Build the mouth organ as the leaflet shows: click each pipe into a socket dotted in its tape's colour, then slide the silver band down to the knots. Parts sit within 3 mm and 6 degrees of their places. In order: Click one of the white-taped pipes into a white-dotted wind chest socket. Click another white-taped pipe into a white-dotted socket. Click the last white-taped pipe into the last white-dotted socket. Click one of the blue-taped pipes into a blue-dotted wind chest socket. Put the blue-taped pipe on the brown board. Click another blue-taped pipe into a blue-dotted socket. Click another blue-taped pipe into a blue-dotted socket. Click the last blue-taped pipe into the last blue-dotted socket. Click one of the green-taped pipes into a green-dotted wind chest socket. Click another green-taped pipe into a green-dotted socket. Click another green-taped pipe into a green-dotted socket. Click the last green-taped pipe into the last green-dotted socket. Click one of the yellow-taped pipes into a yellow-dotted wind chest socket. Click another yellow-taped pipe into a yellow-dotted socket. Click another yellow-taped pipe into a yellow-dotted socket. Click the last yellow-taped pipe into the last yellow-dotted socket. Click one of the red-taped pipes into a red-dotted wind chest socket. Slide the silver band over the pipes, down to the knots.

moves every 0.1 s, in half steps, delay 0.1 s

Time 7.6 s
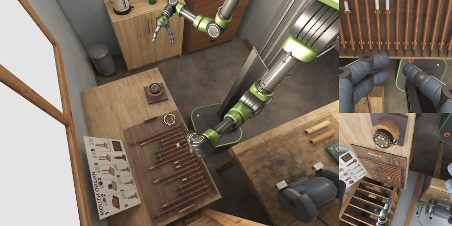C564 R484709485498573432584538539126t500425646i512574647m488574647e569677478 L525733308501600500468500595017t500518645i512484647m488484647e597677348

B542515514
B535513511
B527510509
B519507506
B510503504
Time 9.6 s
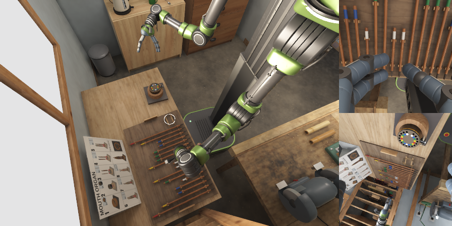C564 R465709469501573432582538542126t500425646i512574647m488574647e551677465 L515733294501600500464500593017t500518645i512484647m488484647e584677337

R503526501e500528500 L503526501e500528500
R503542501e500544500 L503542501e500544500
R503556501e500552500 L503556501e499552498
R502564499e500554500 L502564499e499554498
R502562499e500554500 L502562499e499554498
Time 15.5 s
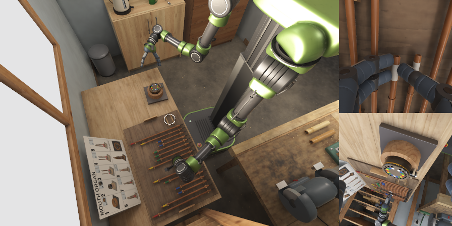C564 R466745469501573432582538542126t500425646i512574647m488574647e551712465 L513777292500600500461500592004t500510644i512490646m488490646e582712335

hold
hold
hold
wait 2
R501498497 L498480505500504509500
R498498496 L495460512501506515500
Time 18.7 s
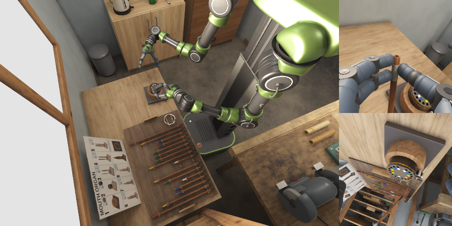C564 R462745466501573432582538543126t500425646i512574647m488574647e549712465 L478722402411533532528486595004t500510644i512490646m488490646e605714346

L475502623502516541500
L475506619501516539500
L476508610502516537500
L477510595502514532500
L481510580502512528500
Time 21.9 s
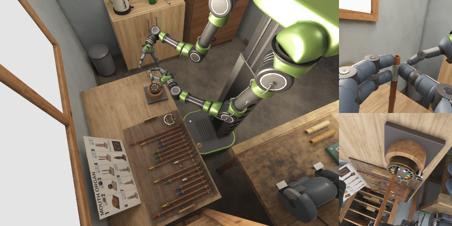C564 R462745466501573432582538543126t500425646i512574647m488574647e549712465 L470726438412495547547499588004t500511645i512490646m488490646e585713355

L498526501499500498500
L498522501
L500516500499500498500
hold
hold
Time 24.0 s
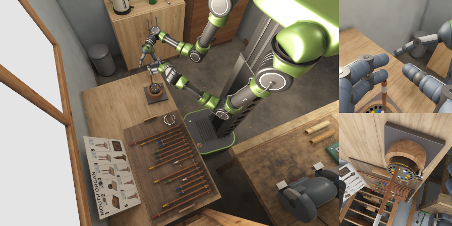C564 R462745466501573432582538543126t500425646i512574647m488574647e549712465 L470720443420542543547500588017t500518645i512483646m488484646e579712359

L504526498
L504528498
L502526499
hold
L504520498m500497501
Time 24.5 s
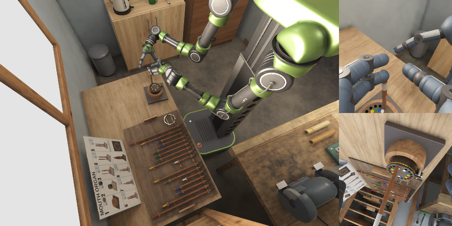C564 R463744466501573432582538543126t500425646i512574647m488574647e549712465 L470723443419541542547501588016t500518645i512483646m488486645e580712359

L504498498m500496502
L504480498
L502476499m500496503
L502478499
Lm500500501
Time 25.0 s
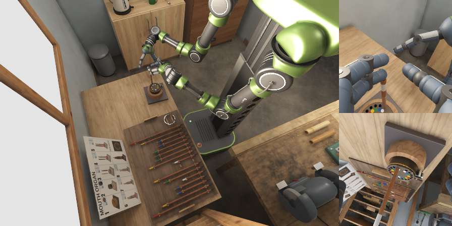C564 R462745466501573432582538543126t500425646i512574647m488574647e549712465 L470720443420543542547501588018t500518645i512483646m488481648e579712359

Lm500502499
hold
hold
L511492490501498497500t500499500i500501500m500503499
L520486477t500494498i500505498m500506498
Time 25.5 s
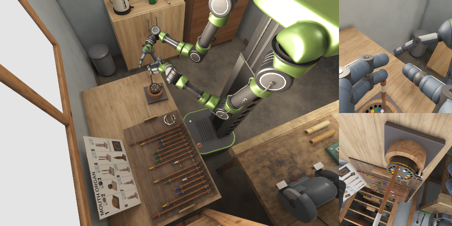C564 R462745466501573432582538543126t500425646i512574647m488574647e549712465 L470719443420543542547500588017t500517645i512483646m488483647e579712359

L534484455500494491500t500498499i500502499m500502499
L540490432501490484500t500493497i500506498m500505498
L546500407502486477500t500500501i500499501m500500501
L549512385503484474500t500496499i500503499m500504499
L549522372502484472500t500492497i500506498m500507498
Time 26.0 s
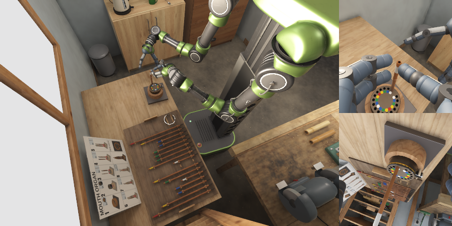C564 R463745466501573432582538543126t500425646i512574647m488574647e549712465 L478719428423551538541494591008t500512644i512487645m488488646e588713353

L546528366504482471500t500503502i500498501m500497501
L545534365504482471500m500495502
L544538365502482472500
L542542366502484472500
L539544365502484472500
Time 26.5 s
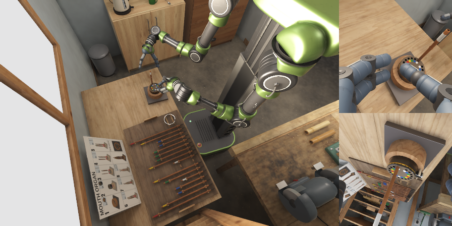C564 R462745466501573432582538543126t500425646i512574647m488574647e549712465 L486726401430565530528486595012t500515646i512486646m488486647e602714347

L539546365502482472500t500501500
L536546364502482472500
L537548366502482472500
L535550365502484472500
L535552365502484472500
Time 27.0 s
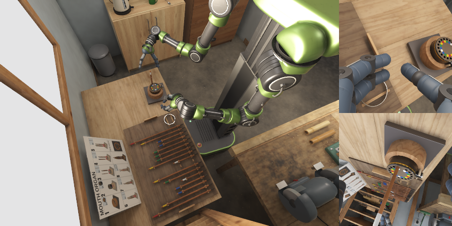C564 R462745466501573432582538543126t500425646i512574647m488574647e549712465 L494736374441577525513479597013t500516646i512485646m488486647e609713350

L533552366502484472500
L533554366500482473500
L531556367500482473500
L531558367501482470500
L531558367501484470500
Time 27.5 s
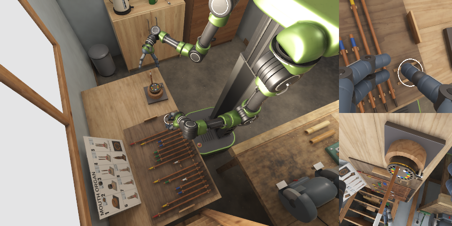C564 R462745466501573432582538543126t500425646i512574647m488574647e549712465 L499746350452585520500477597013t500516646i512485646m488486647e607713352

L531558367501484470500
L531560367501482470500
L529562368500482469500
L527564369502482468500
L526566371502482468500
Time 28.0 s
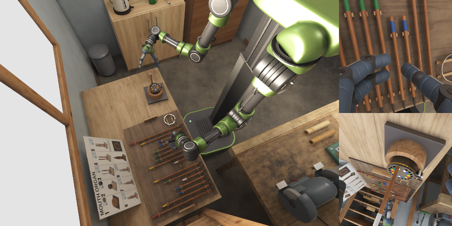C564 R462745466501573432582538543126t500425646i512574647m488574647e549712465 L506759321470594517482477596013t500516646i512485646m488486647e594714347

L526566376502480468500
L524564390500482469500
L521556410501482470500
L514546438501486475500
L508534463499488480500
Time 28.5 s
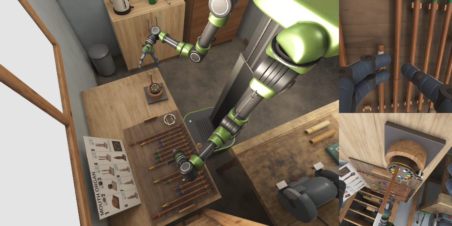C564 R462745466501573432582538543126t500425646i512574647m488574647e549712465 L510772300489598517466480592013t500516646i512485646m488486647e583712335

L505520482
hold
hold
L502500499
L502500499500500500500
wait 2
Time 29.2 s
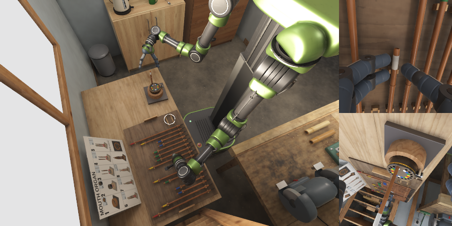C564 R463745466501573432582538543126t500425646i512574647m488574647e549712465 L511775297493599516462483591013t500516646i512485646m488486647e581711333

L500508500503502501500
L498520501
L496528502503502501500
L497530504503502501500
L498524505
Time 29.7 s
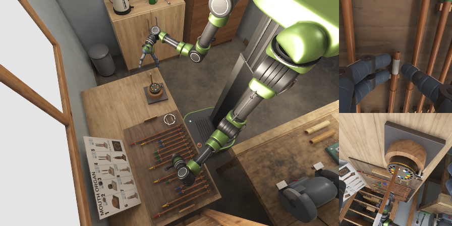C564 R462745466501573432582538543126t500425646i512574647m488574647e549712465 L510778297493598517463481591013t500516646i512485646m488486647e581711332

L500518504
hold
hold
hold
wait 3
L501500502
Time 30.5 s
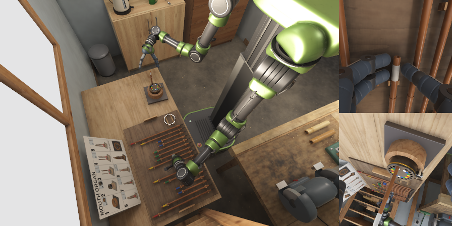C564 R462745466501573432582538543126t500425646i512574647m488574647e549712465 L510781298493598518464481591013t500516646i512485646m488486647e580711332

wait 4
Lt500494500i500504500m500505500
L502502499
Lt500494500i500505500m500505500
L502500499t500499500i500502500m500501500
L503492501t500494497i500504498m500505498
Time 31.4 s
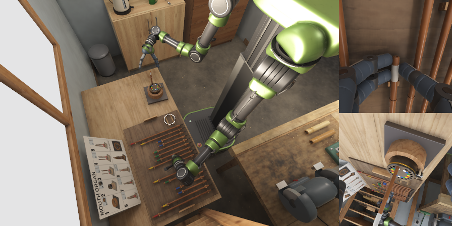C564 R462745466501573432582538543126t500425646i512574647m488574647e549712465 L510782298493598518464481591007t500512646i512488647m488489647e580711332

L503482501t500488494i500508496m500509496
L501468502t500484492i500511495m500512494
L501460502
L500466500m500512495
Lt500487494i500511495
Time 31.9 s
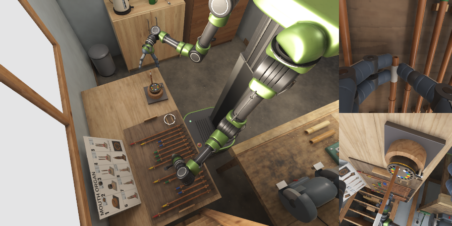C564 R462745466501573432582538543126t500425646i512574647m488574647e549712465 L510777298493598518464481591004t500509645i512489646m488489647e580711332

L502492499m500513495
hold
hold
L500480504499502507500
L495458512498504514500
L482432531497506526500
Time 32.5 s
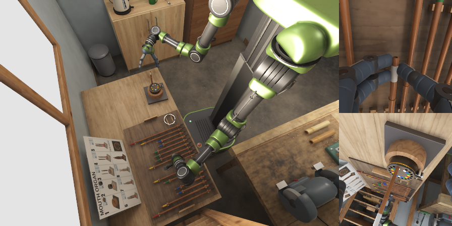C564 R462745466501573432582538543126t500425646i512574647m488574647e549712465 L509774298492598518464480591004t500509645i512489646m488489647e582712334

L467416552498508532500
L456408570498510537500
L449410583498512537500
L447416592498512537500
L446422600498510537500
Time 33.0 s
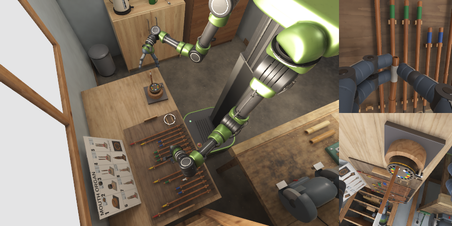C564 R463745466501573432582538543126t500425646i512574647m488574647e549712465 L501757310471594517475476594004t500509645i512489646m488489647e588713341

L449428605498510537500
L450432609498510537500
L452436612498510537500
L454440616498510537500
L458442618498510537500
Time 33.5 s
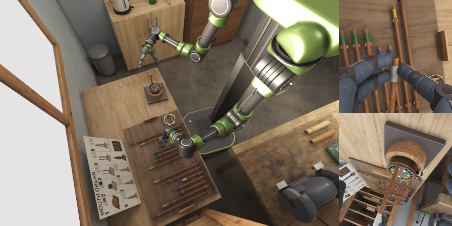C564 R462745466501573432582538543126t500425646i512574647m488574647e549712465 L490743332450585517488474596004t500509645i512489646m488489647e595714348

L458446620498512537500
L463450620498512537500
L465452624499510538500
L470456626499510538500
L471458628499510538500
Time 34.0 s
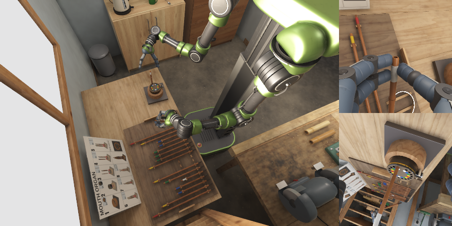C564 R462745466501573432582538543126t500425646i512574647m488574647e549712465 L481732357432570520502474597004t500509645i512489646m488489647e602714350

L475464628497512539500
L476466629497512539500
L481470629497512539500
L483474630497512539500
L487480633498512541500t500488495i500512495m500514494
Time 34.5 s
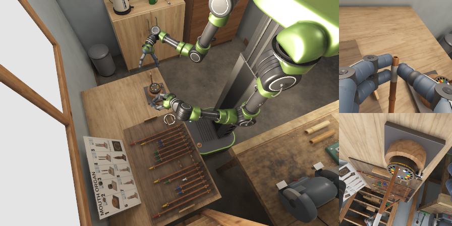C564 R462745466501573432582538543126t500425646i512574647m488574647e549712465 L476725380419553524514478597004t500509645i512489646m488489647e604714348

L490484634498512541500
L494490634498512541500
L497492631496512542500
L499498630496512542500
L501502626495512540500
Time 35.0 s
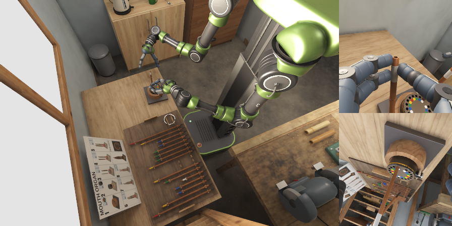C564 R462745466501573432582538543126t500425646i512574647m488574647e549712465 L474721410408526530528487595004t500510645i512489646m488489647e600714347

L505506620497512539500
L506508613496512538500
L507510597497510530500
L507510579497508526500
L506506557498506519500
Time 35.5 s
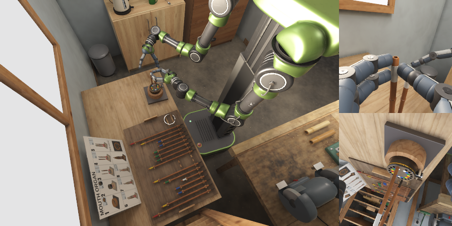C564 R462745466501573432582538543126t500425646i512574647m488574647e549712465 L474722434407504537537497593004t500510645i512489646m488489647e592714352

L507504541498504514500
L505502524
L503502512500502504500
hold
hold
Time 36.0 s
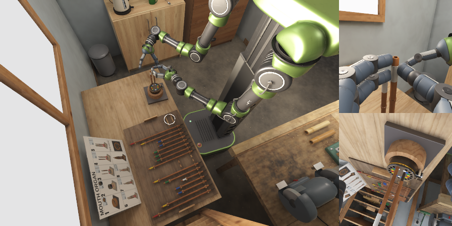C564 R462745466501573432582538543126t500425646i512574647m488574647e549712465 L475723441408497539539501592004t500510645i512489646m488489647e590714354

L504498498
hold
L505500497
L508502494
L508504494
L508506494
L505508496
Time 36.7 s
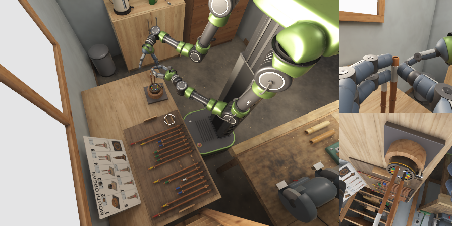C564 R462745466501573432582538543126t500425646i512574647m488574647e549712465 L475723440408496539539501592004t500510645i512489646m488489647e590714353

L503510496
L501508497
L502504499
hold
hold
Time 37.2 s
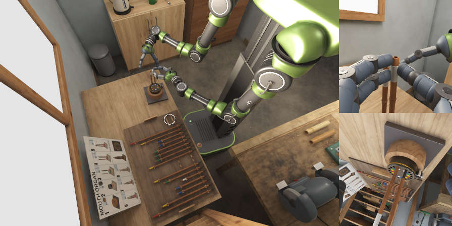C564 R462745466501573432582538543126t500425646i512574647m488574647e549712465 L475725440408496539539501592004t500510645i512489646m488489647e590714353

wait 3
L503498496
hold
hold
L502508499
L503518501499500498500
L501526502496500497500
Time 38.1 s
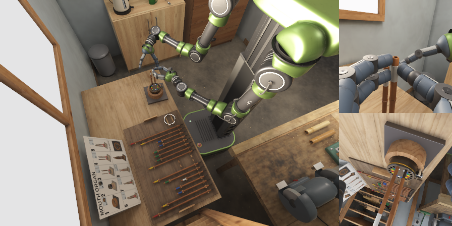C564 R462745466501573432582538543126t500425646i512574647m488574647e549712465 L475726440408496539539501592004t500510645i512489646m488489647e590714353

L499528503
L499524503t500489496m500514493
L501516502497500499500
hold
L502502499
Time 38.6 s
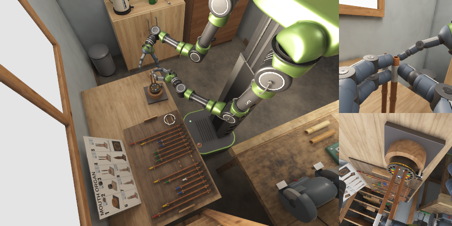C564 R462745466501573432582538543126t500425646i512574647m488574647e549712465 L475731441408498539539502592004t500511645i512489646m488490646e589714354

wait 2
Lt500490496i500508497m500510496
L504498498t500497499i500503499m500503499
L504496498t500501500i500499500m500499500
L504494498501500497500t500502500i500498500m500498500
L501480502496500487500t500503500i500497500m500497500
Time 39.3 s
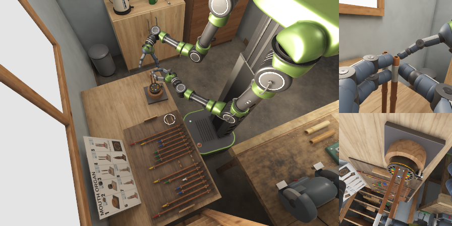C564 R462745466501573432582538543126t500425646i512574647m488574647e549712465 L475731441408499539539503592007t500512646i512488646m488489647e589714354

L499464503492500475500t500504500i500496500m500496500
L498448501487500464500t500505500i500496500m500496500
L497442499485500456500
L496444502484498452500m500498500
L497454508483496451500
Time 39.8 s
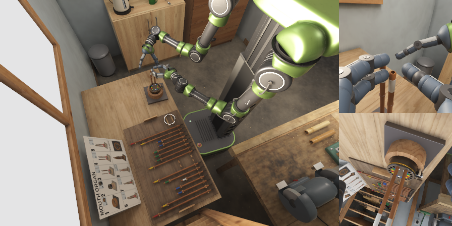C564 R462745466501573432582538543126t500425646i512574647m488574647e549712465 L475723442410520540541501591017t500518646i512484646m488484647e588713355

L502470513485496460500
L506484517491496473500
L507498514495498485500
L507508510
L506518504
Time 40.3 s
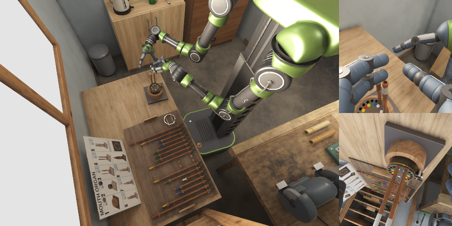C564 R462745466501573432582538543126t500425646i512574647m488574647e549712465 L475720445416542535539500592018t500518646i512483646m488483647e583713358

L504526500
L504528498
L502528499
L504526498
Lm500497501
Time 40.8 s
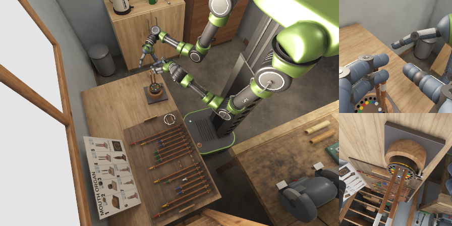C564 R463744466501573432582538543126t500425646i512574647m488574647e549712465 L475723445416541535539500592017t500518646i512483646m488486645e584712358

L504508498m500496502
L503486496m500495502
L503478496m500494503
L501478497
Lm500499501
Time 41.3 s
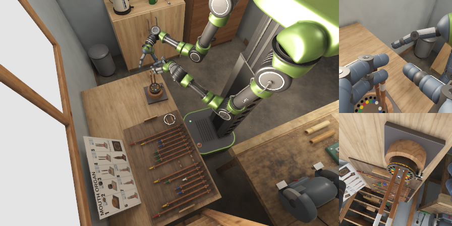C564 R462745466501573432582538543126t500425646i512574647m488574647e549712465 L475722445417543535539500592018t500518646i512483646m488483647e583713358

Lm500501499
Lm500502499
hold
L506496499t500499499
L518490496t500495498i500503499m500504499
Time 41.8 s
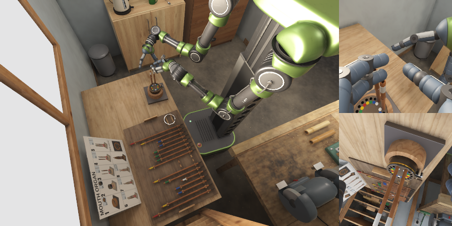C564 R463745466501573432582538543126t500425646i512574647m488574647e549712465 L475720445417543535539500592018t500518646i512483646m488482647e583713358

L532482484t500497500i500503500m500504500
L544476463496500497500t500495499i500503499m500504499
L544476439491496495500t500501501i500499501m500500501
L528488406486490489500t500498500i500501500m500502500
L507504381482484486500t500501501i500500501m500500501
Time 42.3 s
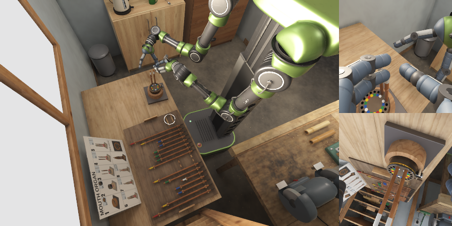C564 R462745466501573432582538543126t500425646i512574647m488574647e549712465 L481717440417544534539501592011t500514645i512486646m488486646e588713355

L488520366481478483500
L476530363481476480500
L471538363481476480500t500501500
L469542364483476479500m500500499
L469546364483476479500
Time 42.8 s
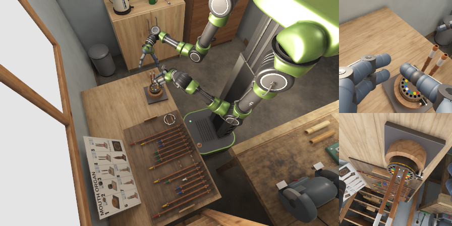C564 R462745466501573432582538543126t500425646i512574647m488574647e549712465 L478722412420558516526509596012t500515646i512486647m488486647e592714351

L473548362484478477500
L477548362486478476500
L482548362489478477500
L486548362489476477500
L491548362490476476500
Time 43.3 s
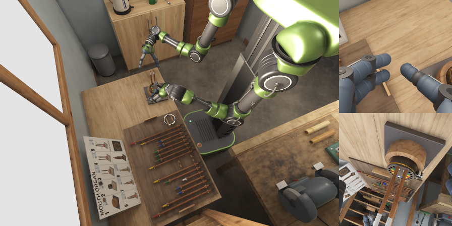C564 R462745466501573432582538543126t500425646i512574647m488574647e549712465 L472732384429571498513516598012t500515646i512486647m488486646e590714350

L497548361490478476500
L503548360492478475500
L510548360495478476500
L515546362497478475500
L521546361499478474500
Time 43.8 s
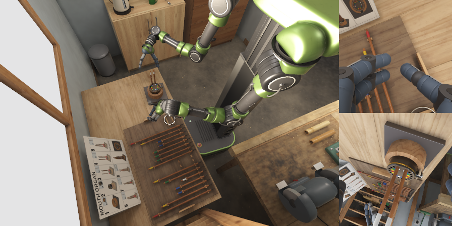C564 R462745466501573432582538543126t500425646i512574647m488574647e549712465 L472741358442580485502519598012t500515646i512486647m488486646e587714349

L528546362499478474500
L536546363501478475500
L541546364501480475500
L549544367504480476500
L554542369506480475500
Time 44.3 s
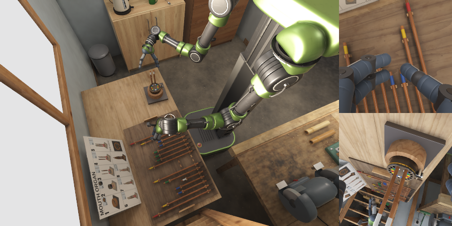C564 R462745466501573432582538543126t500425646i512574647m488574647e549712465 L478752327462590478491520598012t500515646i512486647m488486646e583713344

L562540372508480476500
L568540376510478475500
L576540378511478477500
L582538380514480478500
L589538386515480480500
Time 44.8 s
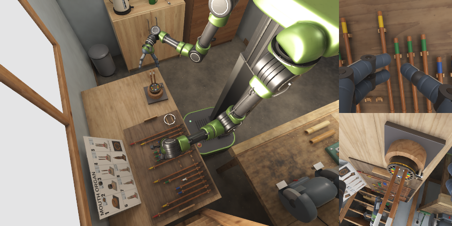C564 R462745466501573432582538543126t500425646i512574647m488574647e549712465 L491761302480596480480516597012t500515646i512486647m488486646e580712338

L593538390516480479500
L600538396517480481500
L602538404518480482500
L596536418518482487500
L584534435517484489500
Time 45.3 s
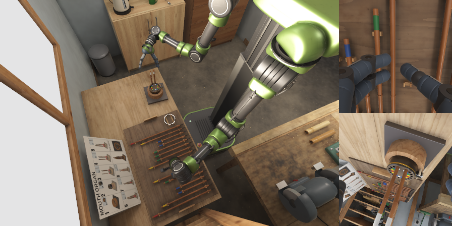C564 R462745466501573432582538543126t500425646i512574647m488574647e549712465 L510769280495599491468507594012t500515646i512486647m488486646e579710330

L564530453512488492500
L545526469508492494500
L526518485
hold
hold
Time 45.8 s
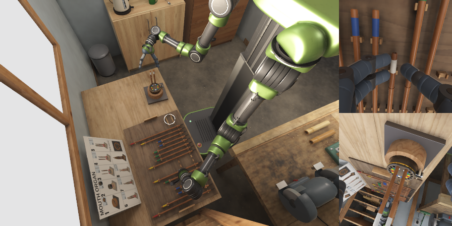C564 R463744466501573432582538543126t500425646i512574647m488574647e549712465 L521775272500600499462501592012t500515646i512486647m488486646e579709325

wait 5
L501498502
hold
hold
hold
L504510503
L506518504
